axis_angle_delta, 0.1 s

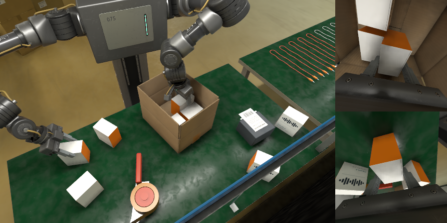R 454 -359 102, 9 49 -86, -98 19 0, 59. L 389 164 142, -10 26 -96, -93 -37 0, 59. Base. Camera 974 -107 875, -58 19 -79, 33 94 -2

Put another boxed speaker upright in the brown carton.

right position: 0.0 0.0 0.4; rotation: -0.66 -0.62 -0.41 0.1; gripper: 5.6
left position: 1.9 0.8 -0.8; rotation: -0.44 -0.90 0.01 0.1; gripper: 5.6
base: 0.0 0.0 0.0
